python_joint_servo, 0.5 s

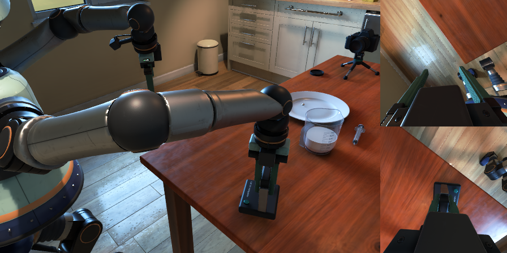R joints -39 122 19 75 -59 75 -32, 444 -508 114, 0 0 -100, -50 87 0, 20. L joints 120 -16 -96 57 104 -107 34, 443 -62 250, 20 30 -93, -53 -77 -36, 80. Torso joints 218. Camera 4 -794 614, 53 66 -53, 76 -65 -5
right.servo_j([-0.685, 2.131, 0.337, 1.317, -1.036, 1.302, -0.564])
right.gripper.move(0.020)
left.servo_j([2.087, -0.271, -1.675, 0.988, 1.819, -1.869, 0.597])
left.gripper.move(0.080)
torso.move(0.218)

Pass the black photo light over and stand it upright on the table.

right.servo_j([-0.633, 2.140, 0.389, 1.395, -1.058, 1.355, -0.852])
right.gripper.move(0.000)
left.servo_j([2.133, -0.295, -1.716, 1.223, 1.695, -1.773, 0.495])
torso.move(0.219)
